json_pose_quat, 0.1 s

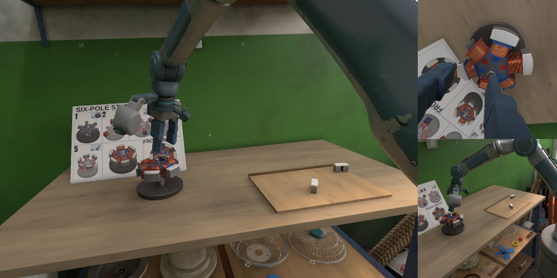R 638 321 144, 26 21 -94, -76 65 -6, 50. Base. Camera -37 245 344, 96 -12 -27, -14 -99 -5
{"arm": {"position": [0.638, 0.321, 0.144], "rotation": [0.165, -0.415, 0.894, 0.042], "gripper": 0.050}, "base": [0.000, 0.000, 0.000]}

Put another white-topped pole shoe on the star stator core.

{"arm": {"position": [0.618, 0.269, 0.141], "rotation": [0.161, -0.422, 0.892, 0.019]}}
